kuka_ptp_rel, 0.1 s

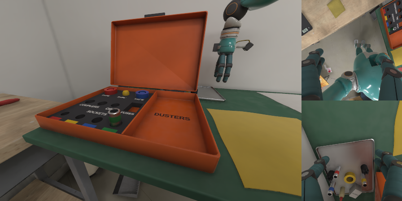R joints 48 118 -59 94 115 -72 -124, 306 -608 995, -1 0 -100, -43 90 0, 108, tips 0 -63 145, 12 62 146, -12 62 146. L joints -5 147 56 84 -32 113 -47, 290 233 1352, 0 0 -100, 0 -100 0, 126, tips 0 75 145, 12 -74 147, -12 -74 147. Torso joints 480. Base. Head -43 23. Camera 176 -63 1071, 67 -63 -39, -68 -73 0

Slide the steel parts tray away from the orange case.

R: PTP_REL {A1 -0.46, A2 -1.41, A3 -0.42, A4 -1.47, A5 -0.48, A6 0.70, A7 -0.58}
R: GRIP(108.3)
